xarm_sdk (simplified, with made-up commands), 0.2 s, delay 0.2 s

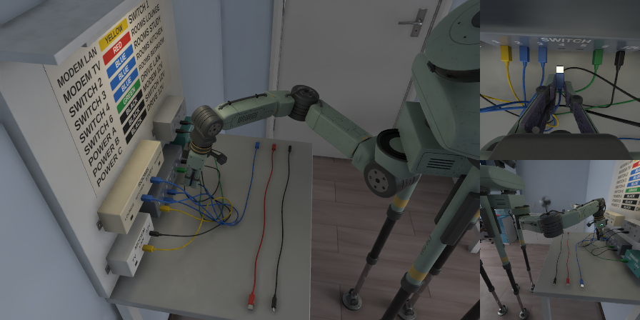R 812 1 99, 27 1 -96, 3 -100 0, 14. Base. Camera 530 758 894, 12 -74 -67, -99 -16 0
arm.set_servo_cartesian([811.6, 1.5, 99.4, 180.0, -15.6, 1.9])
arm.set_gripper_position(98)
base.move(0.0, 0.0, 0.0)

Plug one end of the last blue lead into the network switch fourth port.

arm.set_servo_cartesian([832.1, 1.6, 85.0, 180.0, -15.6, -0.1])
arm.set_gripper_position(0)
